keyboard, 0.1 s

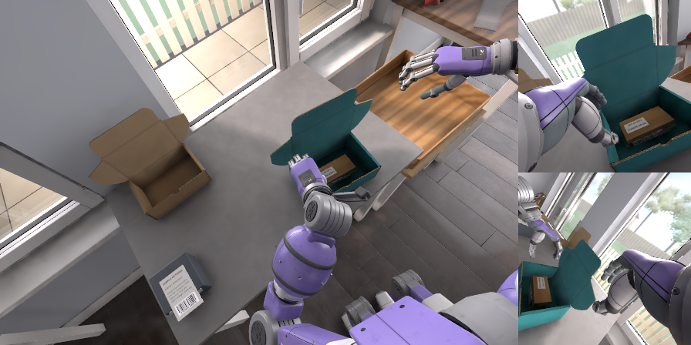R 300 518 451, -45 88 17, -85 -48 20, 48, tips 15 15 125, 21 76 126, 4 80 126, -13 79 121. L 54 654 307, 14 93 33, 45 23 -86, 65, tips 15 -7 125, 21 -87 125, 4 -87 125, -13 -87 121. Base. Camera 795, -13 89 44, 99 14 0

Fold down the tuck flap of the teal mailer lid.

R> a16 r13 i1 e1 j3 x6 L> a18 r5 s5 i3
